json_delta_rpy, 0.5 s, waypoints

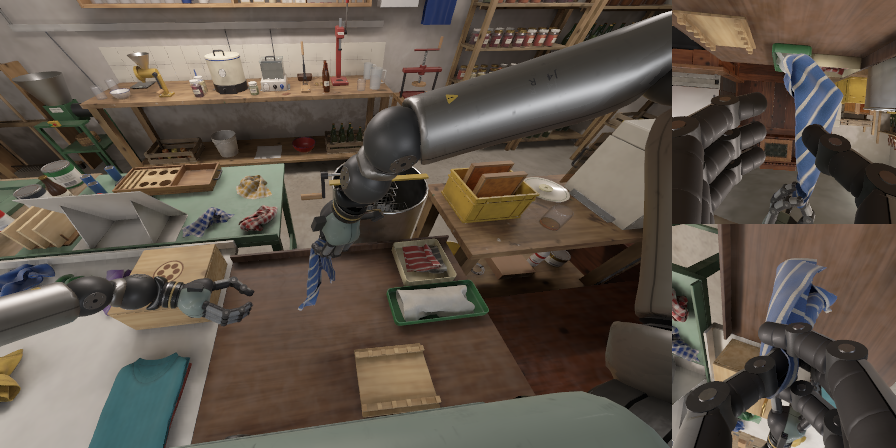R 460 -18 362, 21 28 -94, -92 -27 -29, 0, tips 0 -3 144, 23 -8 142, 0 11 150, -23 -7 143. L 416 199 215, -1 -91 -40, 100 -1 0, 26, tips 0 23 145, 23 -21 147, 0 -21 147, -23 -21 147. Base. Camera 134 -7 779, 68 -8 -73, -11 -99 0

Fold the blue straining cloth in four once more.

{"right": {"position": {"x": -1.1, "y": -2.0, "z": 0.6}, "rotation": {"roll": -1.7, "pitch": 9.5, "yaw": -15.1}, "thumb": {"thumb_x": 0.0, "thumb_y": 14.2, "thumb_z": -8.0}, "index": {"index_x": 0.0, "index_y": -0.3, "index_z": 0.2}, "middle": {"middle_x": 0.0, "middle_y": -18.1, "middle_z": -7.7}, "ring": {"ring_x": 0.0, "ring_y": -0.7, "ring_z": -0.4}}, "left": {"position": {"x": 0.0, "y": 0.4, "z": -0.1}, "thumb": {"thumb_x": 0.0, "thumb_y": 0.6, "thumb_z": -0.1}, "index": {"index_x": 0.0, "index_y": 0.6, "index_z": -0.1}, "middle": {"middle_x": 0.0, "middle_y": -0.3, "middle_z": -0.1}, "ring": {"ring_x": 0.0, "ring_y": -0.5, "ring_z": -0.1}}, "base": {"forward": 0.2, "left": -0.1, "turn_left": 0.0}}
